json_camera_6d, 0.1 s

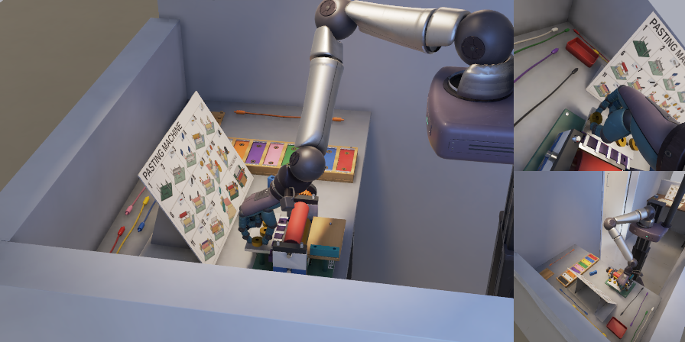R 0 157 1711, 3 84 54, -98 -8 18, 10, tips 15 29 124, 15 63 125, 7 45 63, -10 42 56, -22 41 52. Base. Camera 1156, -3 -84 -54
{"arm": {"position": [0.000, 0.157, 1.711], "rotation": [-0.193, 0.539, -0.820, -0.981, -0.080, 0.178], "gripper": 0.010, "thumb": [0.015, 0.029, 0.124], "index": [0.015, 0.063, 0.125], "middle": [0.007, 0.045, 0.063], "ring": [-0.010, 0.042, 0.056], "little": [-0.022, 0.041, 0.052]}, "base": [0.000, 0.000, 0.000]}

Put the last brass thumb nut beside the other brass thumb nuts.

{"arm": {"position": [0.001, 0.163, 1.714], "rotation": [-0.194, 0.538, -0.820, -0.981, -0.084, 0.177], "gripper": 0.000, "thumb": [0.017, 0.047, 0.118], "index": [0.018, 0.046, 0.119], "middle": [0.007, 0.045, 0.063], "ring": [-0.010, 0.044, 0.056], "little": [-0.021, 0.041, 0.052]}, "base": [0.000, 0.000, 0.000]}
